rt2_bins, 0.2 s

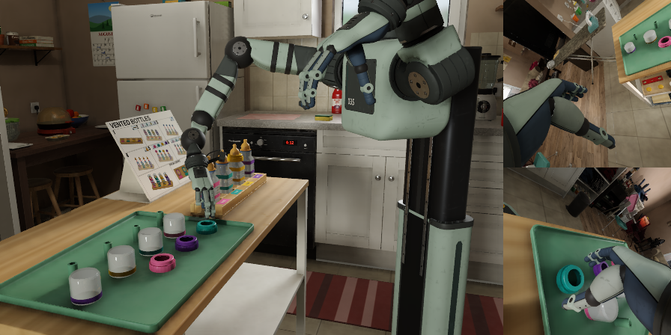R 488 -160 62, 0 0 -100, -3 100 0, 73, tips 12 -3 104, 20 82 105, 5 83 106, -8 34 55. L 387 409 394, 0 0 -100, -100 0 0, 81, tips 13 10 103, 18 -89 104, 3 -90 105, -11 -90 102. Base. Camera 667 977 442, -25 -94 -23, -96 26 -1

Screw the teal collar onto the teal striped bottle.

0 131 136 119 128 128 149 23 128 128 128 128 128 128 128 128 128 128 128 128 128 128 128 128 128 128 0 128 128 128 128 128 128 128 128 128 128 128 128 128 128 128
